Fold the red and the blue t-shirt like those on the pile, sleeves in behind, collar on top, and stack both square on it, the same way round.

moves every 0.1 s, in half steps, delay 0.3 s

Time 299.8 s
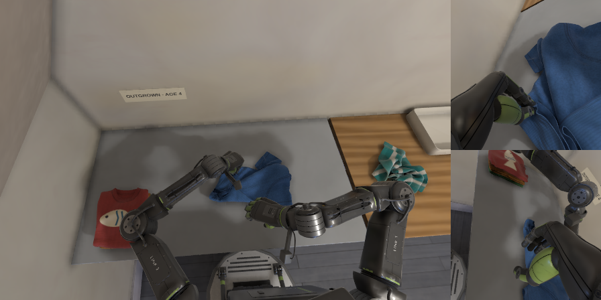C562 R530692285500600499412500548039t515520624i521574626m504574625r488574622l472576609e623659296 L511719341500600500430499429000t515462625i522450626m507451626r487453622l473451609e435678278

L501498498
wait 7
R498500506502502501500t500504500i500496500m500496500r500496500l500496500 L495492502502502501500
R495502513502506501500t500508499i500495499m500498500 L486484507
R489504521500510500500t500503500i500497500m500497500 L477476514503504499500
R486506529500514500500t500510498i500494499m500497499 L472472521503506497500
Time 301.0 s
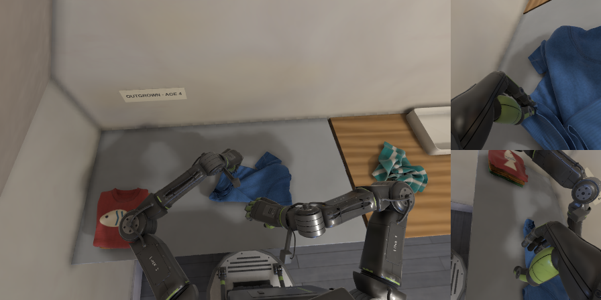C562 R530692285500600500412500548039t515520624i521574626m504574625r488574622l472576609e623659296 L511716342500600500430500429000t515462625i522450626m507451626r487453622l473451609e434677278

R483510536502516501500t500498500i500501500m500500501 L466470525504506495500
R481512540503516499500t500508498i500496499m500498499 L464474524504506495500
R480514542501516498500t500495501i500502500m500500501 L464482524503506497500
R480516542500518500500 L464492524503506497500
R480518544502516501500 L467496523503504497500
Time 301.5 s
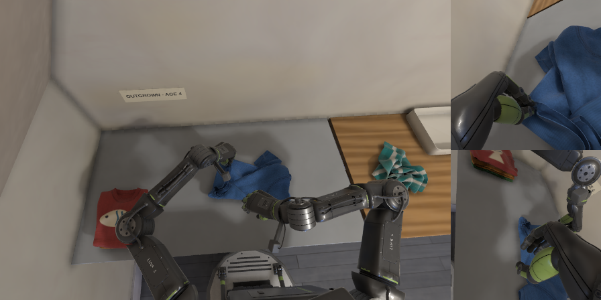C562 R526694293500600500418500557027t515527623i521568625m504570625r488570622l472573609e620660297 L503710347503600503427504432000t515462625i522450626m507451626r487453622l473451609e433676277

R480518544502514501500i500501501 L467498521503504497500
R480520542502514501500 L470500520503504499500
R481522540502516501500 L470504520503504499500
R482522538502514501500 L473506517503504497500
R484520534500512500500e481506505 L477506514
